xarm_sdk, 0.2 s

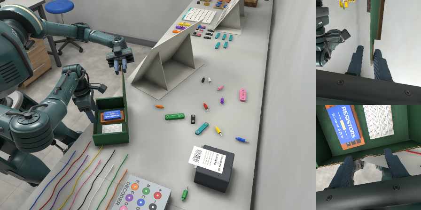R 373 -39 876, 16 3 -99, 16 -99 0, 59. L 484 68 1021, 16 -99 -1, 97 15 20, 20. Base. Camera 656 -713 1558, -2 73 -68, 100 3 0
right.set_servo_cartesian([373.3, -39.0, 876.1, -180.0, -9.1, 9.5])
right.set_gripper_position(456)
left.set_servo_cartesian([484.1, 68.2, 1021.1, 91.8, 78.5, 10.9])
left.set_gripper_position(158)
base.move(0.0, 0.0, 0.0)

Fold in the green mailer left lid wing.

right.set_servo_cartesian([373.4, -39.0, 869.0, -179.9, -8.7, 9.5])
left.set_servo_cartesian([476.1, 68.0, 1015.1, 90.8, 56.3, 10.0])
left.set_gripper_position(3)
base.move(0.1, 0.1, 0.0)
